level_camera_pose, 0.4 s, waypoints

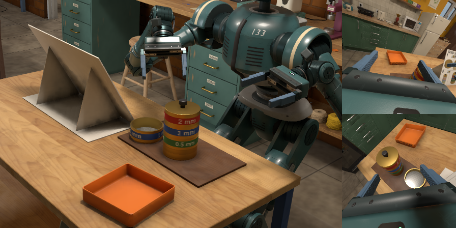R 9 550 1468, 8 66 -75, -100 6 -5, 110. L 254 503 1244, -87 14 -47, -49 -9 87, 110. Base. Camera 762, 2 42 91, 100 -5 0
R502638617508566425400506495110 L563626561413514453451491587110 B500500500

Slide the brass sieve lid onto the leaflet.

R517640594491591460402499519110 L564626561413514453452491587110
